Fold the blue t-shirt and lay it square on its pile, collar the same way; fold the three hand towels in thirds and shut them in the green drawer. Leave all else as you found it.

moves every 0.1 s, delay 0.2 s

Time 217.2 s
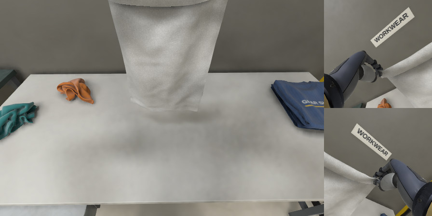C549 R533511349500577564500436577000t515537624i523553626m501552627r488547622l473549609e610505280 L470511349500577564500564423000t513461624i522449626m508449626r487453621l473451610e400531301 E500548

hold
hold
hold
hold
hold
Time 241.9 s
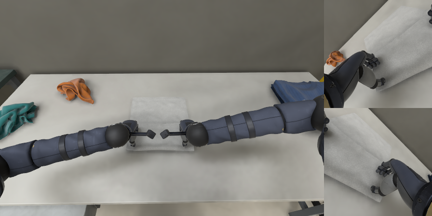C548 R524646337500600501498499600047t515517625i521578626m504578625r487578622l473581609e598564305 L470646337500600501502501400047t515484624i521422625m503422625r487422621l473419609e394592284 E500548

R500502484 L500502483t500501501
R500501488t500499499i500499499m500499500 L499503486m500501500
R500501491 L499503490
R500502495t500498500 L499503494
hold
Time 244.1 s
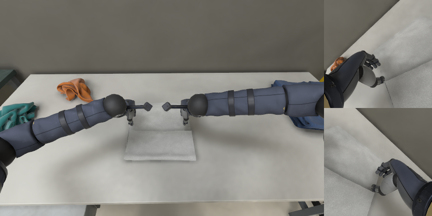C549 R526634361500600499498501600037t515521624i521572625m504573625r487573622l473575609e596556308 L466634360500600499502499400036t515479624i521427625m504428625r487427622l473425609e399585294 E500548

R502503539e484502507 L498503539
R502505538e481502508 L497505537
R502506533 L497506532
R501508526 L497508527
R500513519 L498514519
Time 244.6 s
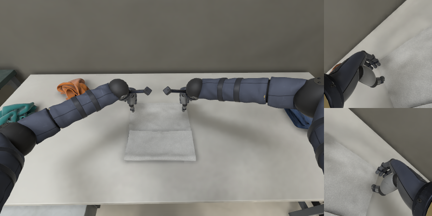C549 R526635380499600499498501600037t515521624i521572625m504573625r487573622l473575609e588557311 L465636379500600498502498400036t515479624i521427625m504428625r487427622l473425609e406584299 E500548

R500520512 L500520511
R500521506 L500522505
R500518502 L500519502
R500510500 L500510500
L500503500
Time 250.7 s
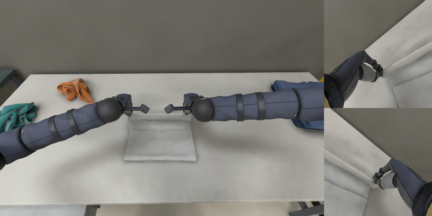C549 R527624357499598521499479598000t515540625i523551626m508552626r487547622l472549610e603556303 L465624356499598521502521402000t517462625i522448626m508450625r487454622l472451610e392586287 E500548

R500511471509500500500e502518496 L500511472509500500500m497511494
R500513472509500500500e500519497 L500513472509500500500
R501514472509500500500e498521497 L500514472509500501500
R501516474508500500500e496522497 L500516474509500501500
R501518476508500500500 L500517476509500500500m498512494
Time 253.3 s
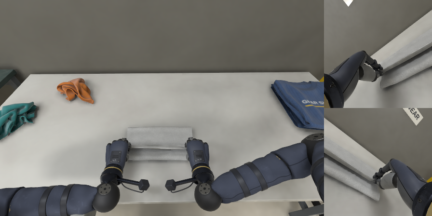C549 R528641324499582558498442582000t515540625i523551626m508552626r487547622l472549610e603588293 L465640323499582558501558418000t517461625i522447626m507450626r487453622l472451610e387602263 E500548

R500496484491500500500t501482500i499517500m498517500r501512499l501516500 L500496484491500500500t498517500i499483499m499482500r501485500e497495501
R500496485490500500500t500482501i499515499m499513500r501508498l501507499 L500496485489500500500t499518501i500485499m500487500r501492499l501492499
R500497488489500500500t500493500i500506499m500504500r500506499l501504499 L501497488489500500500t500507500i500495499m500497499r501495499l501497499
R500499490489500500500t500499500i500500499 L501498490490500500500t500501500i500501500
R500498491490500500500i500498500e503493502 L501498491490500500500i500502501m500501500
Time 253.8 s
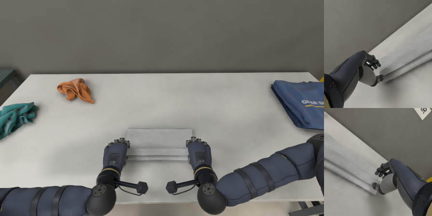C548 R528638318499588547498453588031t515524624i521570626m504570625r488566622l472570610e605586292 L465639317500589546501546411030t515476624i521430625m504430625r488433622l472429610e385600263 E500548

R500498492490500500500m500499500e502492503 L500498493490500500500l500499500
R500498494489500500500 L500498495489500500500
R500498497489500500500 L500498496489500500500
R500497500490500500500 L500497499490500500500
R500494501490500500500 L500495501490500500500
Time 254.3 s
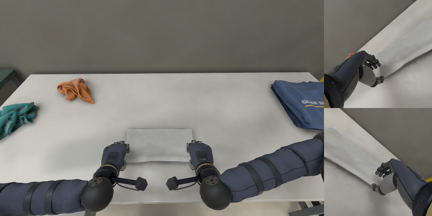C548 R528638313499596528498472596032t515523624i521570625m504570625r487571621l472573609e607583292 L466638312500596528501528404032t515477624i521430626m504430625r488429621l472428609e385598265 E500548

R499491502489500500500 L501491502489500500500
R498489503489500499500 L501488503489500500500
R498487504490500499500 L502487504490500500500
R499489504493500500500 L501489504493500500500
R499492503495500500500e501489504 L501492504495500500500e502494511
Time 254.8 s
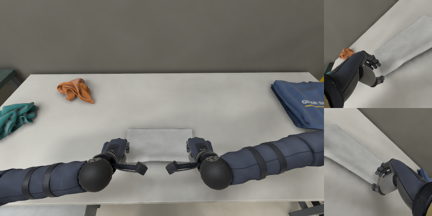C548 R528634312500600508498492600032t515523624i521570625m504570625r487571621l472573609e608577294 L466635311500600508501508400032t515477624i521430626m504430625r488429621l472427609e386595271 E500548

hold
R500498501 L500498500
hold
L500500500
R500501500t500494500i500506500m500506500r500506500l500506500 L501501501t500505500i500495500m500495500r500495500l500495500
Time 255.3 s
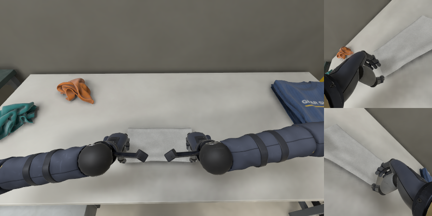C549 R528631313500600500498500600032t515523624i521570625m504570625r487571621l472573609e608573296 L466631312500600500501500400032t515477624i521430626m504430625r488429621l472427609e387593275 E500548

R498505502501499500500t500491500i500510500m500509500r500509500l500508500 L504505503501502500500t500509500i500491500m500491500r500491500l500492500
R495510503502497500500l500507500 L506510505502503500500
R494515504503496500500l500504500 L507515506503504500500l500495500
R494519504503496500500i500501500 L508518506504505500500
R496522502503497500500 L506521504503504500500
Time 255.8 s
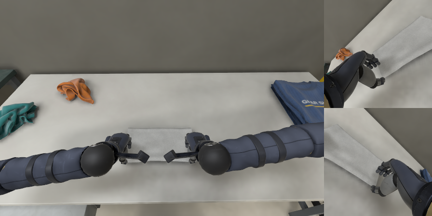C549 R527633314500600502496498600047t515516624i521578625m504578625r487578621l472580609e608574296 L468633314500600502499502400046t515484624i521422626m504422625r488422621l472421609e388594275 E500548

R498521500503499501500e497510498 L503521500502502500500
R499517500502500501500 L501516499
R500511500 L500512499501500500500
R500505499 L500506500
R500502499
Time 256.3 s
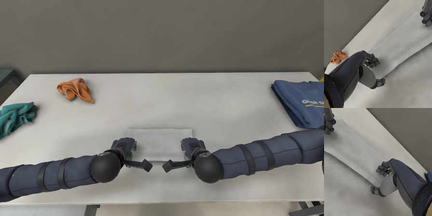C549 R525643316500600507492493599050t515514624i521579625m504579625r487579621l472581609e606579295 L470643315500600506494506400049t515485624i521421626m504421625r488421621l472418609e389598272 E500548

hold
hold
hold
R500501500 L500502500
R500502500 L500503500
R500503500 L500504500
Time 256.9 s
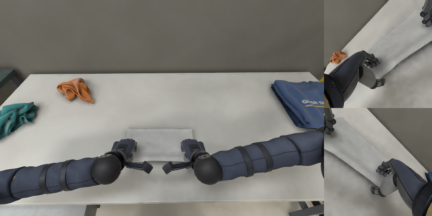C549 R525645315500600507492493599050t515514624i521579625m504579625r487579621l472581609e606580294 L470645315500600507494507400049t515485624i521421626m504421625r488421621l472418609e389598271 E500548

R500503500 L500504500
L500504500
R500502500 L500504501
L500504500
R500502501 L500503500i500499499
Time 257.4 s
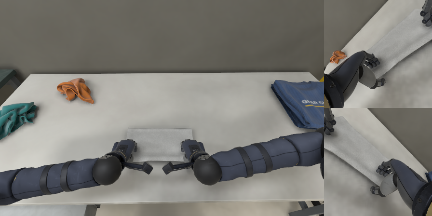C548 R525646316500600507492493599050t515514624i521579625m504579625r487579621l472581609e606581294 L470646316500600507494507400049t515485624i521421626m504421625r488421621l472418609e389599271 E500548

Rm500500501 Li500498500m500499501
R500502500i500500501 Li500498500
R500502500m500501501 L500504500m500498501
Lr500499501
R500503501
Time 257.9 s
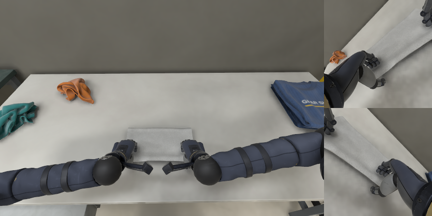C548 R525646316500600507492493599050t515514624i521579626m504579625r487579621l472581609e606581295 L470646316500600508494508400049t515486624i521421625m504421625r488421621l472418609e389599271 E500548

L500504501499500500500
Rr500501501
Ri501500499
Lr500500499
Rr501500500
Rt500505500i500495500m500495500r500495500l500495500 Lt500495500i500504500m500504500r500505500l500505500
R500502503 L499504502
R500502505t500505500m500495500r500494500l500495500 L499504504t500495500i500505500m500505500r500505500l500505500
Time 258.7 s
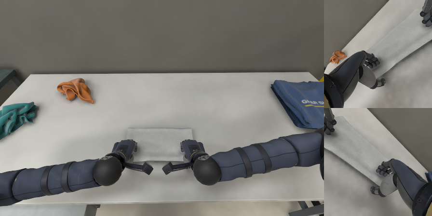C548 R525646316500600508493492599048t515515624i521578625m504578625r488579622l472580609e605581295 L470647316500600508494508401048t515485624i521421625m504422625r488421621l472419609e389599271 E500548

R500503504t500504500i500495500m500495500r500494499l500495500 L499504505t500496500i500504500m500504500r500505500l500505500
R500503505t500504500i500496500m500495500r500494499l500495500 L499504505t500496500i500504500m500504501r500505500l500505500
R500502505i500496500m500495500r500494500l500495500 L499504505i500504500m500503501r500505500l500505500
R500502506t499503500i500496500m500496500l500495500 L499504506t500496500i500503501m500503501r500505500l500505500
R500503506t499504500i500497500m500496500r500495500l500495500 L499504506t500496500i500503501m500503501r500505500l500505500
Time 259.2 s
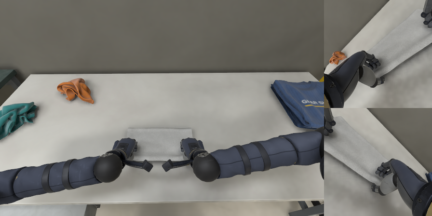C548 R524646318500600508492492599034t516521624i521571625m504570625r487570621l472572609e605581295 L470647318500600508494508401035t515479624i521429625m504429624r488429622l472427609e389599272 E500548

R501503506i500497501m500496501r500495500l500495500 L499504506t500496500i500503501m500503501r500505500l500505500
R501502506t500504500i500498501m500497501r500495500l500495500 L499504506t500496500i500504500m500503501r500505500l500505500
R501502506t500504500i500498501m500497501r500495500l500495500 L499503506t500495500i500504500m500503501r500505500l501505500
Rt500505500i500496500m500497501r500495500l501495500 Lt500495500i500503500m500503501r500504500l501505500
R501503503t500505500i500496500m500497501r500495500l501495500 Lt500495500i500502501m500502501r500504500l500505500
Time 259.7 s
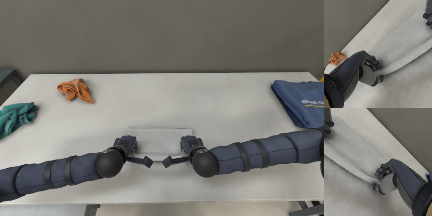C548 R524646321499600507492493599022t515526624i521563625m504562624r488562621l472565609e605580295 L471646321500600508494508401021t515474624i521438625m504438624r488437621l472435609e390599273 E500548

Rt500506500i500496501m500496501r500495500l500495500 Lt500495500i500502501m500503501r500504500l500505500
Rt500506500i500496501m500496501r500495500l500495500 L499503500t499494500i500503501m500503501r500504500l500505500
Rt500506500i500495500m500495500r500495500l500495500 Lt499494500i500504500m500503501r500505500l500505500
Rt499506500i500493500m500494500r500495500l500495500 Lt500493500i500506500m500504501r500505500l500505500
R501504499t499506499i500493499m500494499r500495500l500495500 Lt500492499i500506499m500505500r500505500l500505500
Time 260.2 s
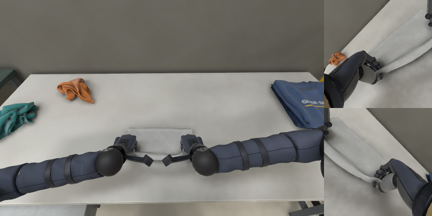C548 R524646322499600508492492599010t516532625i521557626m504557626r487555622l472557609e605580295 L471646321500600508494508401010t515468625i521442626m504442625r488443622l472443609e390598273 E500548

Rt499507499i500492498m500494499r500494500l500495500 Lt500493499i500507499m500506500r500505500l500505500
Ri500495498m500498499l500496500 Lt500492498i500504499m500502499r500505500
Rt500511497i499493498m500497499 Lt500487496i499507498m500503498
Rt500515495i499491497m500496498 Lt501482495i499509497m500504498r500503499l500501500
R501504499t500516495i499490497 L499504499t501482495
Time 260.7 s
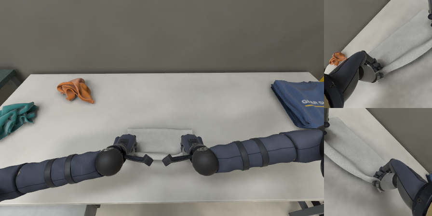C548 R524646322499600508492492599005t516534626i521554626m504554626r487548622l472550609e605580295 L470646322500600508494508401007t515467626i521445626m504445626r488450622l472450609e390598273 E500548

R501499501t502526490i499484493m501493496 L499499500t502472489i499515494m500508497
R501492502t504537482i498477490m501489495 L499492502t504460480i498521490m501511495
R501484505t504541478i497475488m501489494 L498483505t505457477i498524489m501512494
R501475508500500499500t504540478 L499474508499500500500i497523489r500501500
R500471510t504541478m501489495e501481507 L500471509
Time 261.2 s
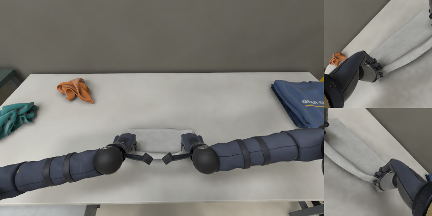C549 R524643322500600507492493599001t516536625i522553626m504551625r487547622l472549609e606579295 L470643322500600507494507400003t516464625i522446626m504445625r487452621l472450609e390598273 E500548

R500472512e501481506 L500472512500500500500
R500473514501500500500e501482505 L499473514501500501500
R500474516m501490494 L500473516
R500474517501500500500 L500474517501500500500
R500474518501500500500 L499475518502500500500e502487512
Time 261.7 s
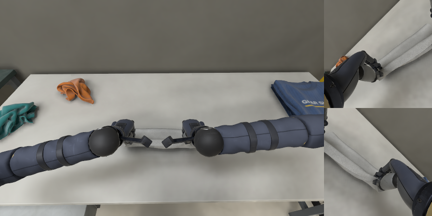C549 R524628328500600508492492599000t516537625i522553626m504550625r487547622l472549609e607570298 L470628328499600507494507400003t516464625i522446626m504446625r487452622l472450609e390593279 E500548

R500475518502500500500 L500475518502500500500e502487513
R501476518503500500500 L501475518502500500500e504489513
R504477517503500500500 L504476517502500500500
R508476516503500500500 L507477517503500500500
R511477517503500500500 L511477517504500500500
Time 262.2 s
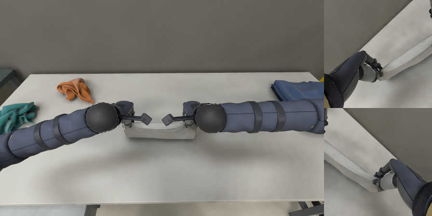C549 R525614338500599511492489599000t516537625i522553626m506551625r487547622l472549609e607562299 L470614338500599510494510401003t516464625i522446626m504446625r487452622l472450609e392587286 E500548

R514478517503500500500 L514477516504500500500
R513481514503500500500 L512482514
R510487510 L509487510502500500500
R505493506501500500500 L505493506
hold
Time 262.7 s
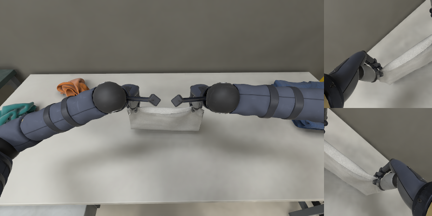C549 R531603347500599516492484598000t516537625i522553626m506551625r487547622l472549609e612556297 L476603347500599516494515401003t516464625i522446626m504445625r487452622l472450609e399583295 E500548

hold
hold
L500500499
hold
hold
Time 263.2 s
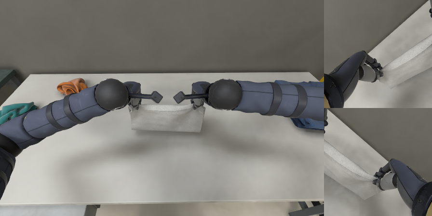C549 R532602348500599517492483598000t516537625i522553626m506551625r487547622l472549609e613555296 L477602348500599517494517402003t516464625i522446626m504445625r487452622l472450609e400583296 E500548

hold
hold
hold
hold
hold
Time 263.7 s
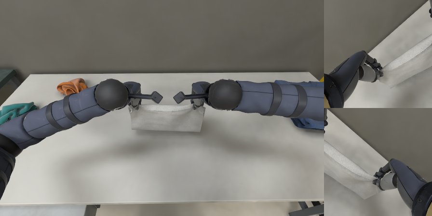C549 R532602348500599517492483598000t516537625i522553626m506551625r487547622l472549609e613555296 L477602348500599517494517402003t516464625i522446626m504445625r487452622l472450609e400583296 E500548

hold
hold
hold
hold
hold
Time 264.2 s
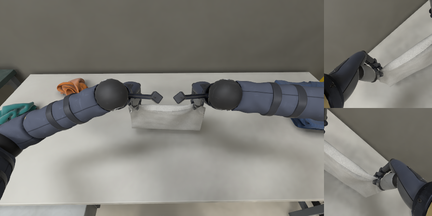C549 R532602348500599517492483598000t516537625i522553626m506551625r487547622l472549609e613555296 L477602348500599517494517402003t516464625i522446626m504445625r487452622l472450609e400583296 E500548

hold
hold
hold
L500499500
hold
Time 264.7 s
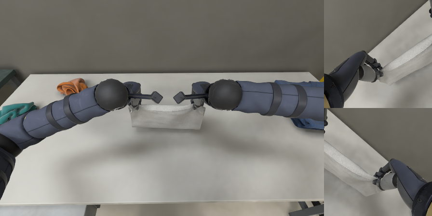C549 R532602348500599517492483598000t516537625i522553626m506551625r487547622l472549609e613555296 L477602348500599517494517402003t516464625i522446626m504445625r487452622l472450609e400583296 E500548

hold
hold
hold
B500500503
B500500509
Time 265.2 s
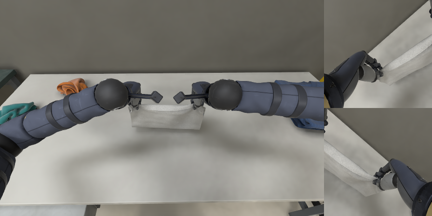C549 R532602348500599517492483598000t516537625i522553626m506551625r487547622l472549609e613555296 L477602348500599517494517402003t516464625i522446626m504445625r487452622l472450609e400583296 E500548

B500500516
B500500523
L498500500 B500500530
B500500536
R499499500 B500500542
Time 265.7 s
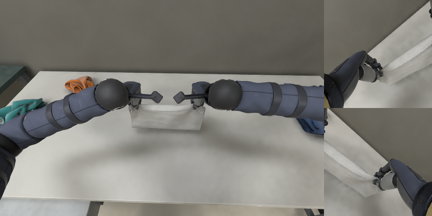C549 R532602348500599517492483598000t517537625i522553626m506551625r487547622l472549609e613555294 L477602348500599517494517402003t516464625i522446626m504445625r487452622l472450609e401583297 E500548

B500500548
L499500499 B500500554
R499500500 B500500559
B500500564
B500500568
